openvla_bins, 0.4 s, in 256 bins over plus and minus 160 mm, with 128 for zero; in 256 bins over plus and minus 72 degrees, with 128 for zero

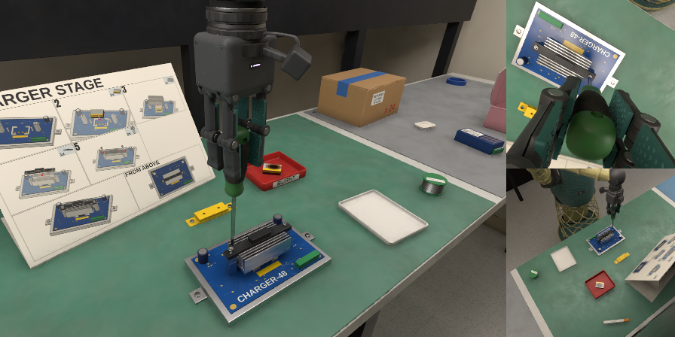R -23 -20 416, -3 86 51, -66 36 -65, 31. Base. Camera 440, 3 -86 -51

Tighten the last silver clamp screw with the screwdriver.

129 126 132 131 53 84 51 128 128 128
